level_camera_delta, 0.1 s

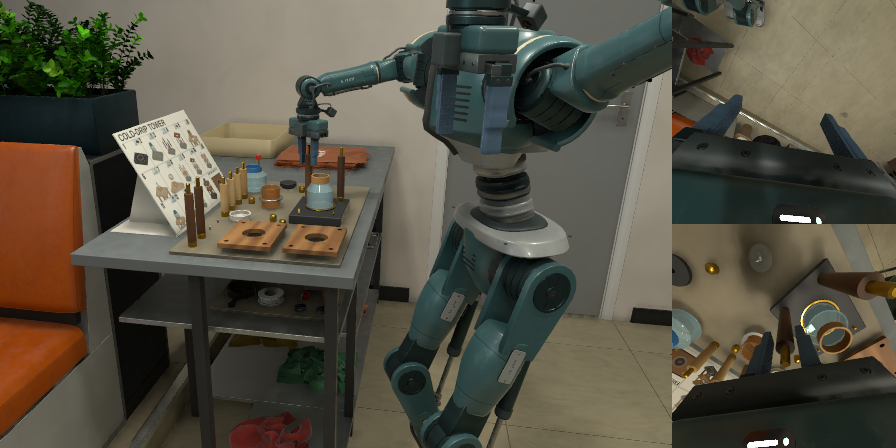R -74 379 1592, 0 100 0, 80 0 -61, 31. L 157 122 663, 0 100 0, 24 0 -97, 110. Base. Camera 534, 1 34 94, 100 -2 0

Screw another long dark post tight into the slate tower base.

R501501500500447500500 L500500500 B500500500
